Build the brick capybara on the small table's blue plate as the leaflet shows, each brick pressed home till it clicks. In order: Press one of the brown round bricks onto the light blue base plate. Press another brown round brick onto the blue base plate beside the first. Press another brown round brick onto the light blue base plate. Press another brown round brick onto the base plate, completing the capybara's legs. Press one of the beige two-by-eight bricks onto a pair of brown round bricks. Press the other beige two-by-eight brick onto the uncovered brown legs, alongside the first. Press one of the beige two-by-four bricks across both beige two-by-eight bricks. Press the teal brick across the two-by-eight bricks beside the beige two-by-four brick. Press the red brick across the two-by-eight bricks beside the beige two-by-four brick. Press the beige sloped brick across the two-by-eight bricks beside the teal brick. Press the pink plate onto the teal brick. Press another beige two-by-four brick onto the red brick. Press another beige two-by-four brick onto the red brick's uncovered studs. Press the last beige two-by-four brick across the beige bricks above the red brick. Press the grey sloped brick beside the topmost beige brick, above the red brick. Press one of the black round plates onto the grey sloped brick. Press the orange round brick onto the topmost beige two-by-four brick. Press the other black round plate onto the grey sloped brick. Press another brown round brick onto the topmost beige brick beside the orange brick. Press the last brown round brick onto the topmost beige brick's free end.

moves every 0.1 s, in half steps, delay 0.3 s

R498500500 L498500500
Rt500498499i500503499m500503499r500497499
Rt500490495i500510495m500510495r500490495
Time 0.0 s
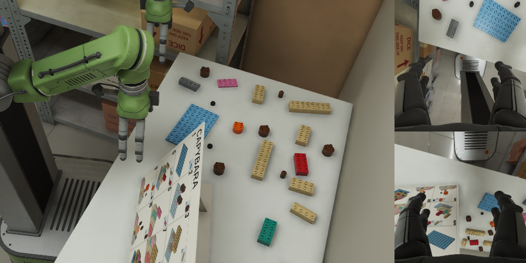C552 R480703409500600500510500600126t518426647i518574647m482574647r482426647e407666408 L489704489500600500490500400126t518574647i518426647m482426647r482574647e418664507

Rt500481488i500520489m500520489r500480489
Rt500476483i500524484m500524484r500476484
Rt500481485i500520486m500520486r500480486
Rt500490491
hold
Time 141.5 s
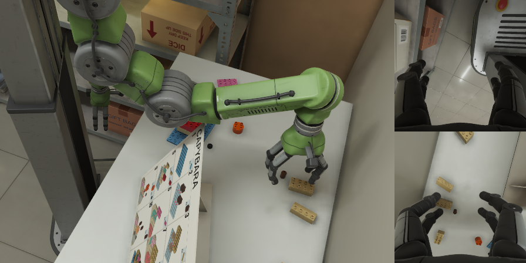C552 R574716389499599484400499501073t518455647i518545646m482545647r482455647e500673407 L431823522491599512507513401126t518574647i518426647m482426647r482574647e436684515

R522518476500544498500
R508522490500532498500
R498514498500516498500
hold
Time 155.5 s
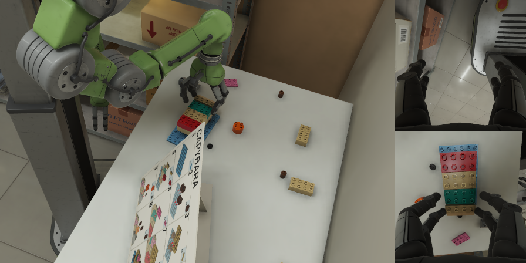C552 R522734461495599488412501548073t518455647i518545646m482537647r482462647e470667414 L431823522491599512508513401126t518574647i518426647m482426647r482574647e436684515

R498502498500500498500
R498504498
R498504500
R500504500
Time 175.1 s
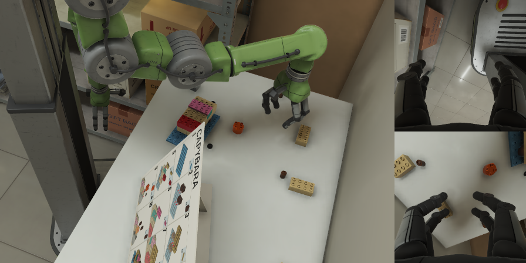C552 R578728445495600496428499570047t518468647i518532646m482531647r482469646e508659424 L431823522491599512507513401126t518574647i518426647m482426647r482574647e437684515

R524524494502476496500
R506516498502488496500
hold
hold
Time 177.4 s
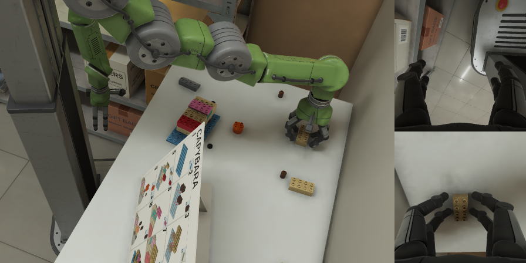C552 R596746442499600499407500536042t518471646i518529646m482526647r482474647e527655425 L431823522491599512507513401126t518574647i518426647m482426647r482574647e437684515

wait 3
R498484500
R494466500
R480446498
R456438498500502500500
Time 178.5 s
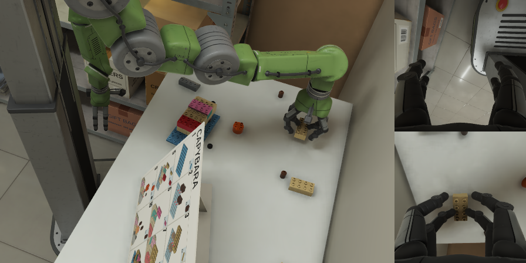C552 R591736442500600499407500537042t518471646i518529646m482518645r482483645e518657424 L431823522491599512507512401126t518574647i518426647m482426647r482574647e437684515

R400480495500504502500
R400480495500504502500
R400480495498504502500
R398482493498504502500
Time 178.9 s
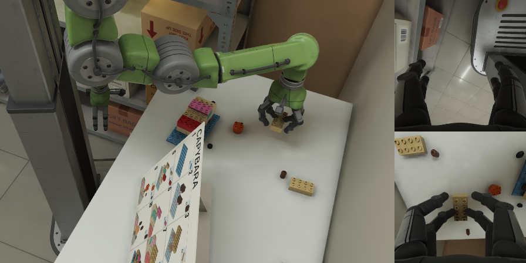C552 R571728441501600499408501540042t518471646i518529646m482518645r482483645e497661419 L431823522491599512508512401126t518574647i518426647m482426647r482574647e437684515

R398482493500504502500
R400480493500506502500
R400482495
R400486495500504504500
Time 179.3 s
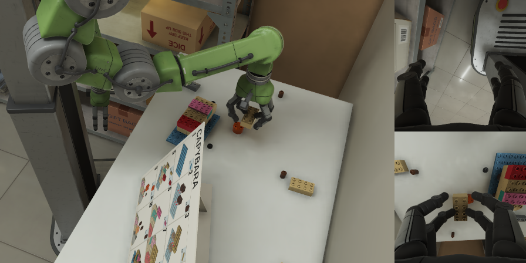C552 R549724440501600498409501542042t518471646i518529646m482518645r482483645e476663414 L431823522491599512508512401126t518574647i518426647m482426647r482574647e436684515

R404494495500504504500e428510459
R414504495500504502500e438526459
R442516495e458526470 Le504500500
R470524498500502502500e480522484
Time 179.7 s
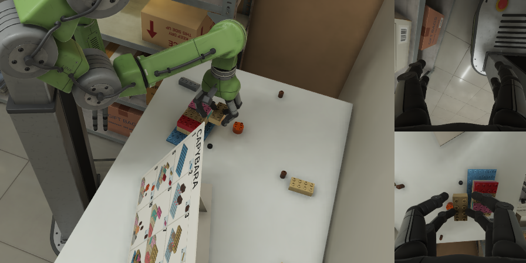C552 R527720438500600499411501546042t518471646i518529646m482518645r482483645e458661406 L431823522491599512508513401126t518574647i518426647m482426647r482574647e436684515

R490518500e494514496
hold
hold
hold
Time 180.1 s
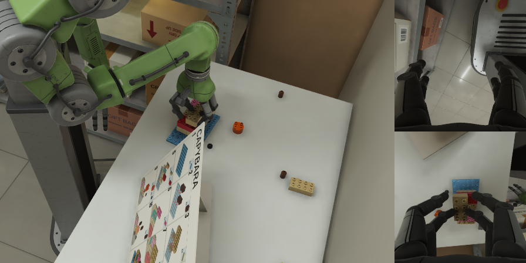C552 R514722438500600499412501548042t518471646i518529646m482518645r482483645e448666399 L431822522491599512508513401126t518574647i518426647m482426647r482574647e436684515

R500506500
R500514500
R500516500e500516500
R502516500e498518500 Le504500500
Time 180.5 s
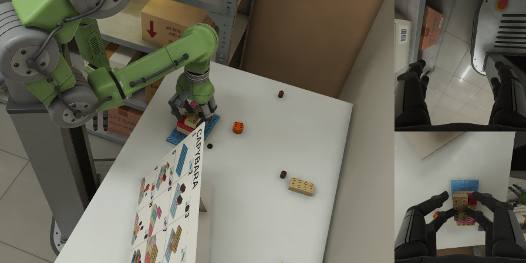C552 R514723438499600499412500548042t518471646i518529646m482518645r482483645e448666399 L431823522491599512508513401126t518574647i518426647m482426647r482574647e436684515

R502516500
R500514500
R500510500
R500506500
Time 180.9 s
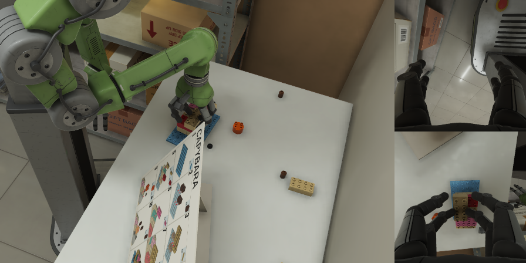C552 R514726438499600499412500548042t518471646i518529646m482518645r482483645e448669399 L431823522491599512508513401126t518574647i518426647m482426647r482574647e436684515

R500506500
R500510500
R500514498
R496520496
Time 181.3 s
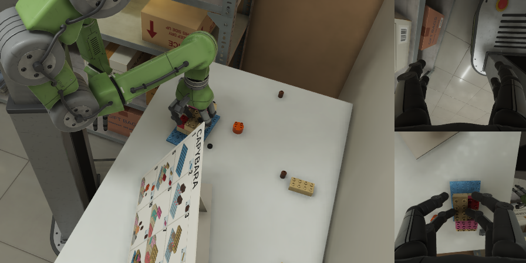C552 R514729438499600499412500548042t518471646i518529646m482518645r482483645e448670399 L431823522491599512507513401126t518574647i518426647m482426647r482574647e436684515

R496526494
R496528494
hold
hold
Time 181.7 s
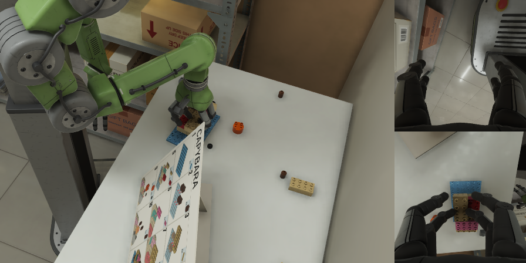C552 R514730438500600499412501548042t518471646i518529646m482518644r482482644e448670399 L431822522492599512508513401126t518574647i518426647m482426647r482574647e436684515

hold
R494528492
R494532492
R492532492
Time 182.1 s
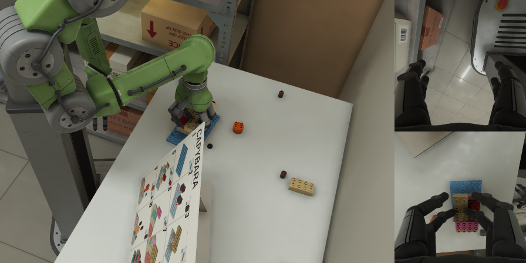C552 R514731438501600500412501548042t518471646i518529646m482518643r482482643e447670399 L431823522492599512508512401126t518574647i518426647m482426647r482574647e437684515

R492534492
hold
hold
R496514496m500488498r500512498
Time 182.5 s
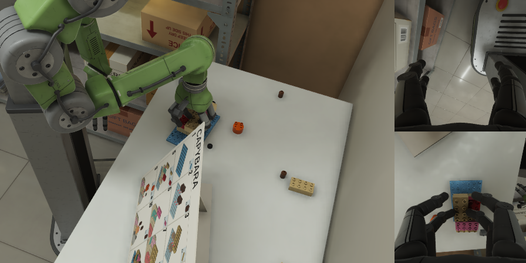C552 R514731438502600501412501548042t518471646i518529646m482519643r482482643e447670399 L431823522492599512508512401126t518574647i518426647m482426647r482574647e437684515

R500500498m500496500r500504500
R502498500m500501500r500500499
R500498500t500498500i500502500m500502499r500498499
R500496500t500497500i500503500m500502499r500497499
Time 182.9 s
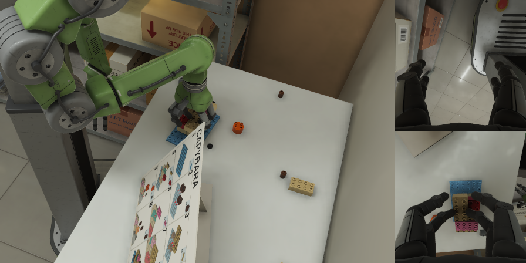C552 R514731438501600500412501548042t518471646i518529646m482518643r482482644e447670399 L431823522491599512508512401126t518574647i518426647m482426647r482574647e437684515

R498492500t500496500i500504500m500506500r500494501
R498480500t500491500i500509500m500515503r500485503
R502464498t500487500i500514500m500521503r500479503
R516444488498504500500m500520503r500480503
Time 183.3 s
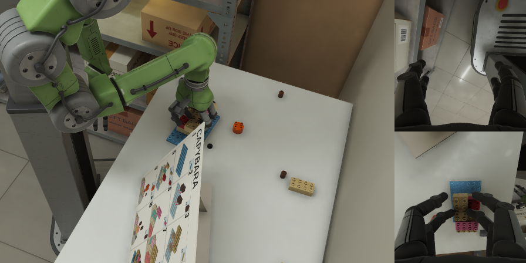C552 R514730438499600499412500548046t518469646i518531646m482520643r482480643e448670399 L431823522491599512508513401126t518574647i518426647m482426647r482574647e436684515

R532432474496508502500r500486501
R554440459496512504500
R571458447494516504500t500499500m500503500
R579472437494516504500
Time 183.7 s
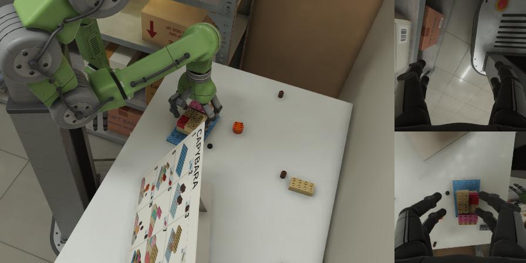C552 R515722437500600498413500549069t518457647i518542647m482538646r482462646e449668400 L431823522491599512508513401126t518574647i518426647m482426647r482574647e436684515

R581480433494514504500
R577488427494516504500
R573492423492516504500
R567496419492514504500
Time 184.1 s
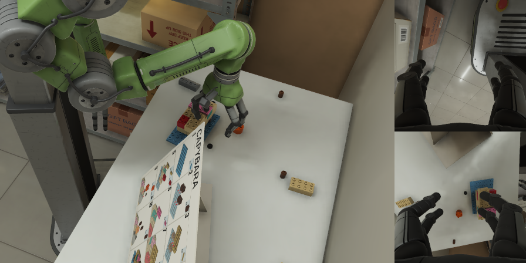C552 R531711424496600495419499559074t518455646i518545646m482544646r482455646e459664408 L431823522491599512508513401126t518574647i518426647m482426647r482574647e436684515

R563500415494514502500
R557504411496512502500
R553506409496506500500
R547506407
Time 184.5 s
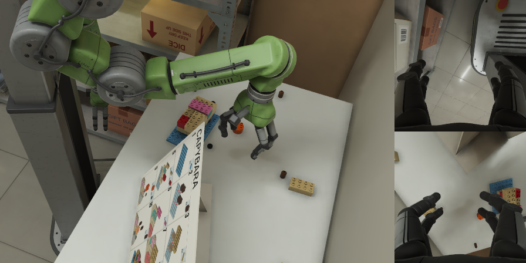C552 R546710407491599492426499568074t518455646i518545646m482545646r482455646e474661411 L431823522491599512508513401126t518574647i518426647m482426647r482574647e436684515

R543506404
R537506402
R533504400
R527502398
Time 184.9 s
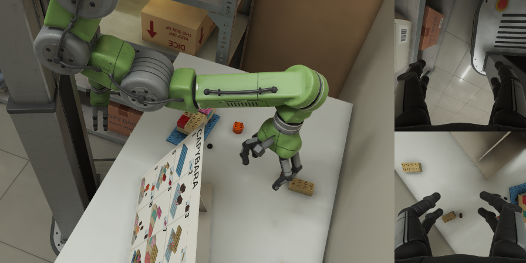C552 R556711389490599491430499571074t518455646i518545646m482545646r482455646e487660407 L431823522491599512507513401126t518574647i518426647m482426647r482574647e436684515

R523502396
R519502398
R515504398
R513512402e535482452
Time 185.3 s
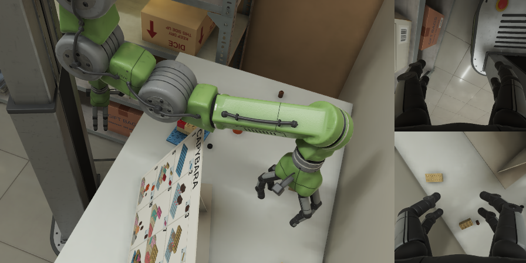C552 R564712365490599491429499571074t518455646i518545646m482545646r482455646e498659399 L431823522491599512507513401126t518574647i518426647m482426647r482574647e436684515

R513520414
R509526444
R504528474
R502518494
